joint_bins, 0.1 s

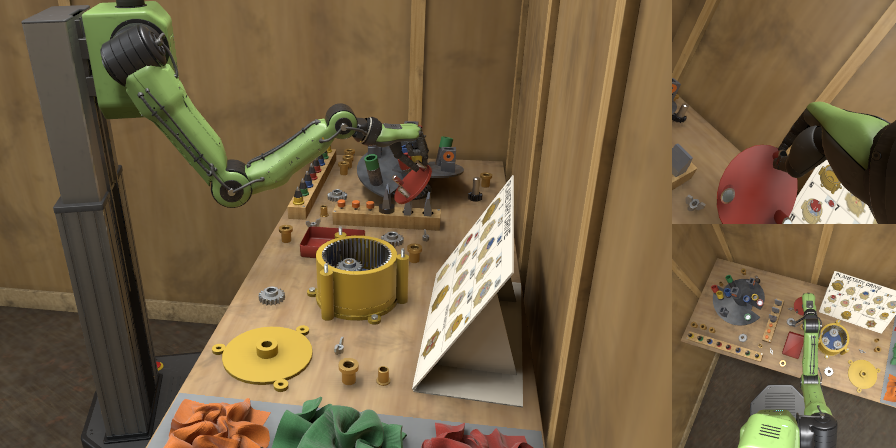R joints 26 0 98 -57 0, 685 -156 242, 50 0 -87, 87 0 50, 3, tips 15 32 124, 16 56 125, 7 45 63, -10 43 55. Torso joints 759. Base. Camera 324 -1558 782, 10 89 -44, 99 -12 -2

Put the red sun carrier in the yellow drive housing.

128 128 128 128 128 0 128 128 128 128 128 128 128 128 128 128 128 128 128 125 128 128
